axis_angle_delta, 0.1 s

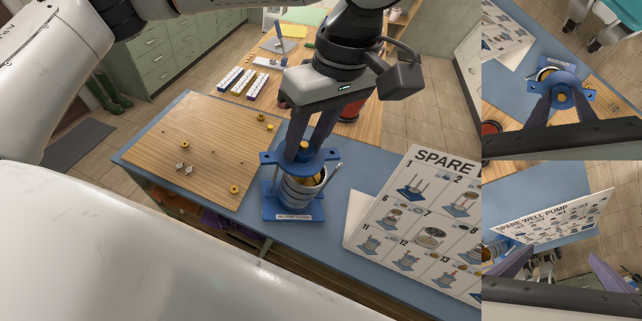R 360 -400 1201, 0 0 -100, -48 -88 0, 128. L 398 6 1071, 0 0 -100, -70 71 0, 45. Base. Head 23 54. Camera 138 28 1359, 54 23 -81, 39 -92 0

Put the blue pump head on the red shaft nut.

right position: -0.1 0.0 0.0; rotation: -0.21 -0.85 0.49 0.1
left position: -0.1 -0.1 0.3; rotation: 0.02 -1.00 0.04 0.1; gripper: 3.6
base: 0.0 0.0 -4.3
head: -0.1 -0.1
